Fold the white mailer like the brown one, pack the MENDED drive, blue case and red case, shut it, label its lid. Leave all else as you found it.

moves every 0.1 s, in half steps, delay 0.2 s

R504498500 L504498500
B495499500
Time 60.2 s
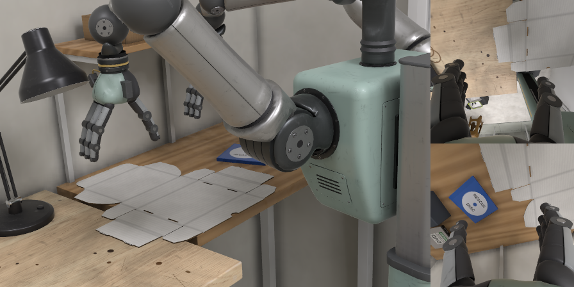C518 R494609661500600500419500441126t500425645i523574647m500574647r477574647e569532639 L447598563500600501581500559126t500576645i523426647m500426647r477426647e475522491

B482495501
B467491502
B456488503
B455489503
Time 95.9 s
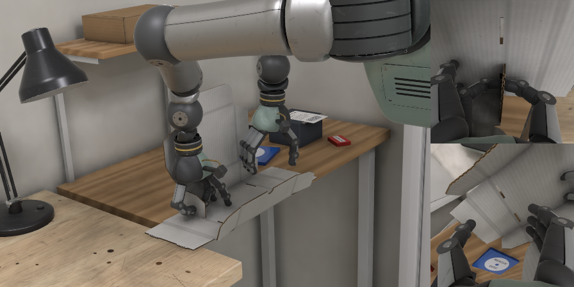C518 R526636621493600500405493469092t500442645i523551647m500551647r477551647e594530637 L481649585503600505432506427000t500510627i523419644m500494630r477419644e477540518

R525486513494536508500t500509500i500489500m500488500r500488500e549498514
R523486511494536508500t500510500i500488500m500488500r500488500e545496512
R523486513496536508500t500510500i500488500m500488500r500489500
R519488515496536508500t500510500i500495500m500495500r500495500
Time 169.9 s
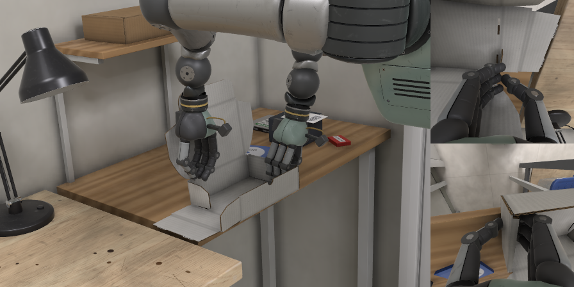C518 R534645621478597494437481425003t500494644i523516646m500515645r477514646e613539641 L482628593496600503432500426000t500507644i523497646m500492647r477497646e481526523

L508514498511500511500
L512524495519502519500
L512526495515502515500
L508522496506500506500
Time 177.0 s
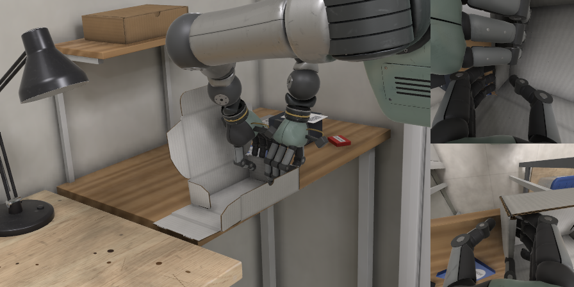C518 R534646621478597494435481426027t500479644i523523646m500523646r477522647e612539641 L517635629529587540439550438024t500521645i523479647m500480647r477481647e489545530

hold
Ri500498500 Li500511499r500499500
Lm500503500
Lr500499501
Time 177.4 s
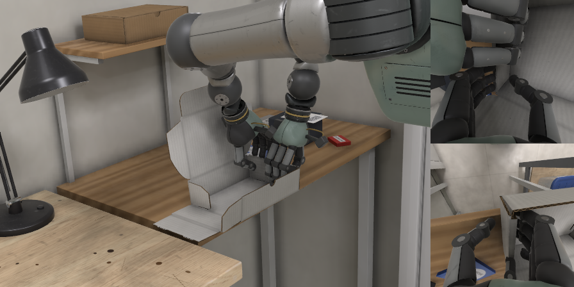C518 R534646621478597494435481426024t500478645i523520647m500520647r477520647e612539641 L518635629529587540439549438023t500521645i523480646m500481646r477480646e489545530

hold
R498498500
hold
Lm500502501
R500498498
hold
R500500500
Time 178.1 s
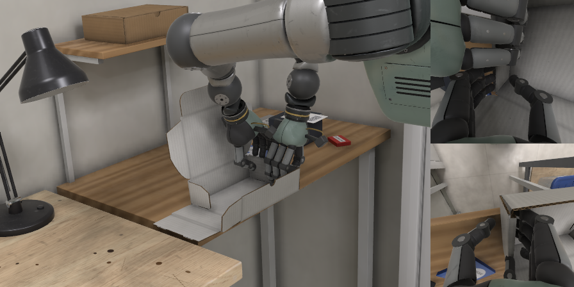C518 R534646621478597494435481426024t500478645i523520647m500520647r477519647e612539641 L517635629529587540439549438023t500521645i523479646m500481646r477480647e489545530

hold
hold
Li500512499
Lr500501500
hold
hold
R498502500 Lm500502500
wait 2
R500500500 Li500513498
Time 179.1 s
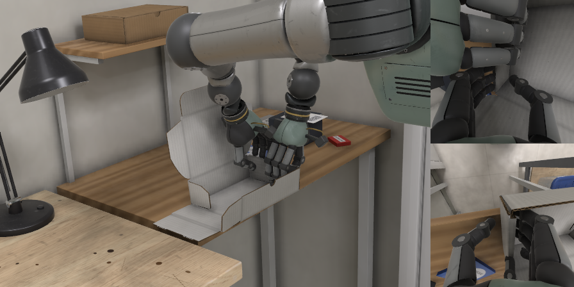C518 R534646621478597494435481426024t500478645i523520647m500520647r477519647e612539641 L517635629529587540439549438023t500521645i523479647m500480647r477480647e489545530

hold
R502486496500500502500
R503460490500500508500 Lm500501500
R505440488497498514500 Lm500501501
R510432492487498521500 Lr500501499
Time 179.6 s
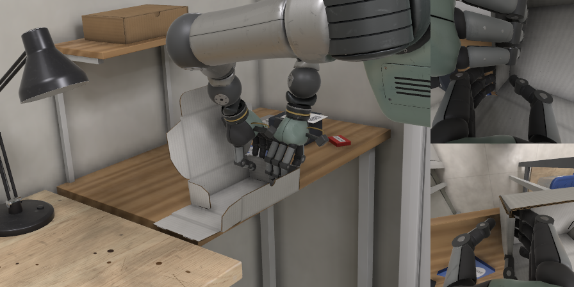C518 R534644620477597494435480426024t500478645i523520647m500520647r477519647e613538641 L517635629530587540439550438023t500521645i523479646m500481646r477480647e489545530

R525442511475506515500e584482502
R548470542460522502500e574488498 Lm500501501
R547496564451534490500 Lr500501500
R530514575447538487500
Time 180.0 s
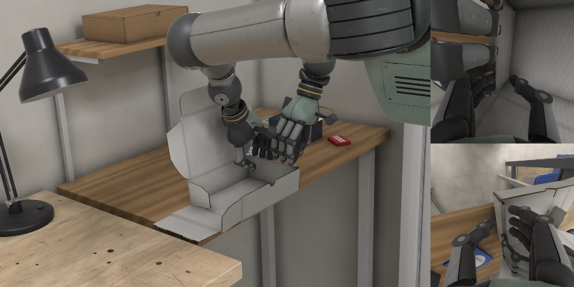C518 R538631620466593483436464432024t500479645i523520647m500520647r477519647e628534643 L517635629529587540439549438023t500521645i523479646m500480647r477480646e489545530

R504528578447538487500 Lm500500501
R482538579447538487500
R472540572451536486500e406534499
R469536562457532488500e398530493
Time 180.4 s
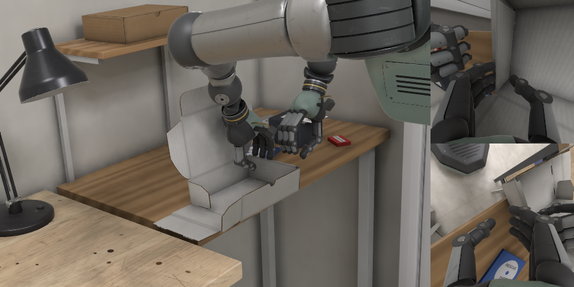C518 R543635636467584458418452469024t500479645i523520647m500520647r477519647e632536642 L518635629529587540439549438023t500521645i523480646m500480647r477480646e489545530

R469530556461528490500e393542481
R448526543476520493500
R420526532490510497500 Li500513498r500500501
R407520513e373552440
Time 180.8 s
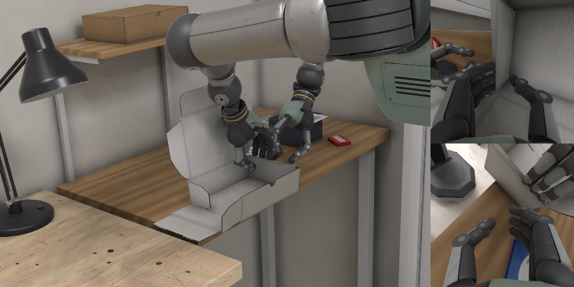C518 R536642649462571441411455503024t500479645i523520647m500520647r477519647e611544640 L517635629530587540439550438023t500521645i523479646m500480647r477480646e489545530

R412510492e405542443
R431502475e444524461 Lm500499501
R446498463e473504483
R474496469 Lr500500499
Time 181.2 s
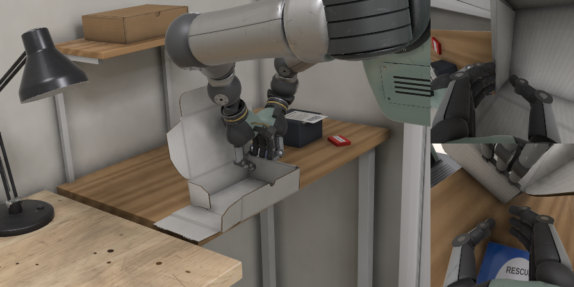C518 R517645650462570440410457506024t500479645i523520647m500520647r477519647e586555629 L517635629530587540439550438024t500521645i523479647m500480647r477480647e489545530

R495496480
R509498490
R511500489
R511500489
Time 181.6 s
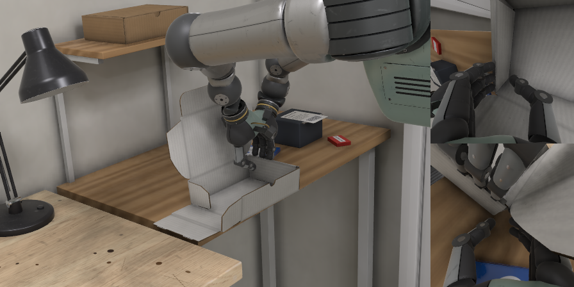C518 R513645644461570440410456506024t500479645i523520647m500520647r477519647e585554629 L517635629529587540439550438024t500521645i523479647m500480647r477480646e489545530

R511498487 Li500514498
Ri500497499
hold
R502500494i500496499
